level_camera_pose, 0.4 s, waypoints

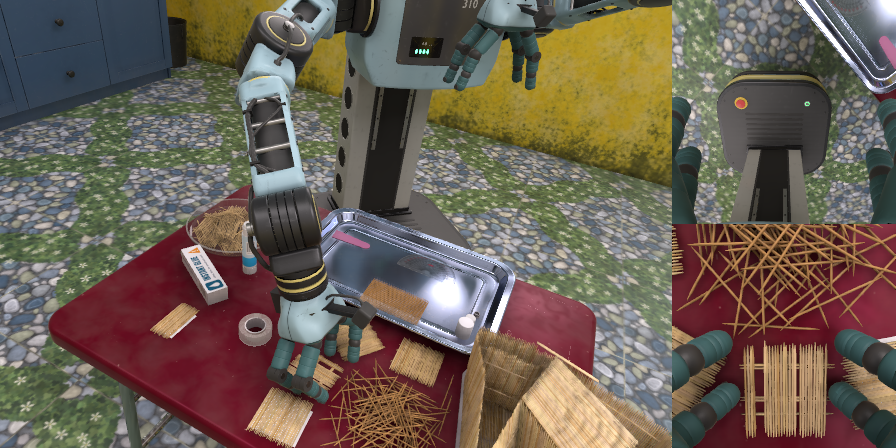R 36 504 393, 28 94 -18, -54 0 -84, 57, tips 19 -37 119, 19 37 119, -19 37 118, -19 -36 118. L 275 218 777, 0 100 0, -95 0 -30, 112, tips 19 66 131, 19 -66 131, -19 -66 131, -19 66 131. Camera 514, 5 56 83, 100 -9 0
R509626348528594482446500416057t500500500i500500500m500500500r500500500 L569555444500600500405500470112t500500500i500500500m500500500r500500500

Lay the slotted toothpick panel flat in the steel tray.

R509628348529594482446500416050t500504499i500494499m500493499r500507499
